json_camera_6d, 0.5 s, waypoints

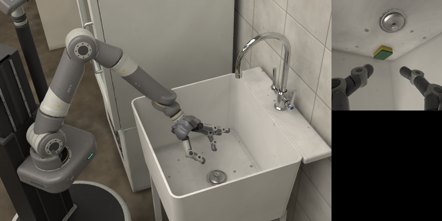R 166 169 1822, 62 77 14, 64 -60 47, 52, tips 0 -38 176, 30 123 159, 0 37 178, -30 123 159. Camera 2045, -7 -75 -65
{"arm": {"position": [0.166, 0.169, 1.822], "rotation": [-0.445, 0.206, 0.871, 0.644, -0.603, 0.471], "gripper": 0.052, "thumb": [0.000, -0.038, 0.176], "index": [0.030, 0.123, 0.159], "middle": [0.000, 0.037, 0.178], "ring": [-0.030, 0.123, 0.159]}}

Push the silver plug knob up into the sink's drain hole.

{"arm": {"position": [0.152, 0.154, 1.802], "rotation": [-0.451, 0.208, 0.868, 0.645, -0.596, 0.478], "gripper": 0.052, "thumb": [0.000, -0.039, 0.176], "index": [0.030, 0.125, 0.157], "middle": [0.000, 0.037, 0.178], "ring": [-0.030, 0.125, 0.157]}}
